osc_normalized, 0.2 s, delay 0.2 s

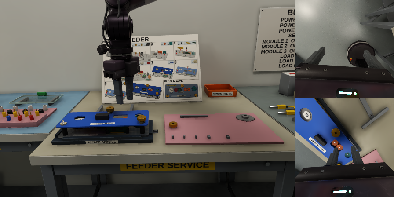R 466 -158 100, 0 0 -100, 9 -100 0, 36. L 486 355 158, 0 0 -100, 0 -100 0, 110. Base. Camera -14 278 307, 63 -71 -31, -76 -65 -4

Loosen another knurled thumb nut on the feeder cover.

[0.084, 0.053, -0.099, -0.001, -0.002, -0.307, 0.35, 0.001, 0.003, -0.001, 0.000, 0.000, 0.000, -1.00, 0.000, 0.000, 0.000]
